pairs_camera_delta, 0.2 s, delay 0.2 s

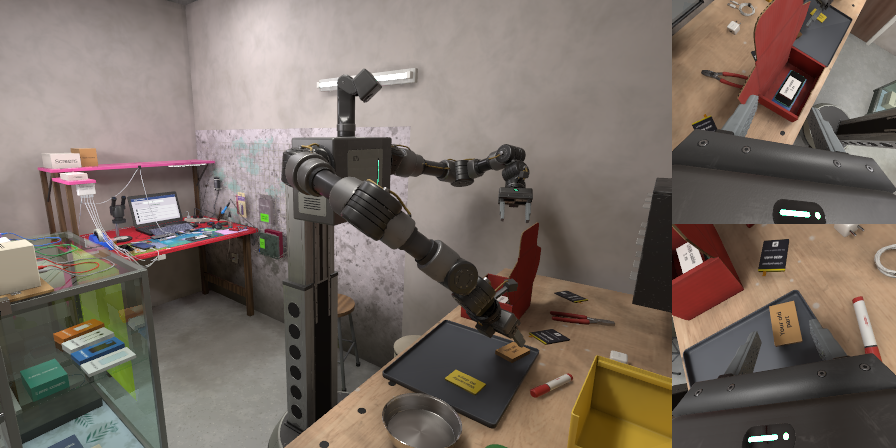R 438 285 979, 60 60 53, 53 19 -82, 69. L 635 -21 1352, -24 84 -49, -94 -7 34, 70. Base. Camera 571, 0 -97 -23

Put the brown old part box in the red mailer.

R: position x=+36 y=+36 z=+35 grip=-4 | L: position x=+1 y=+0 z=+1 | base forward=+0 left=+0 turn_left=+0.0
